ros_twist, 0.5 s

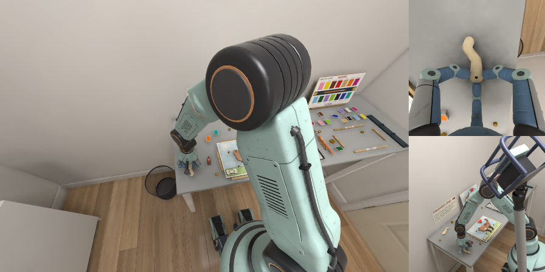R 352 205 11, 0 0 -100, 65 76 0, 23, tips 0 -21 133, 16 10 133, -16 9 132. Base. Camera 46 195 665, 57 -12 -81, -21 -98 0

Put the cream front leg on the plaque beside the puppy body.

twist: {linear: {x: -0.005, y: -0.044, z: 0.106}, angular: {x: -0.02, y: 0.00, z: -0.09}}
gripper: {position: 0.009}
thumb: {thumb_x: 0.000, thumb_y: 0.000, thumb_z: 0.000}
index: {index_x: 0.000, index_y: 0.000, index_z: 0.000}
middle: {middle_x: 0.000, middle_y: 0.000, middle_z: 0.000}
cmd_vel: {linear: {x: 0.000, y: 0.000}, angular: {z: 0.000}}
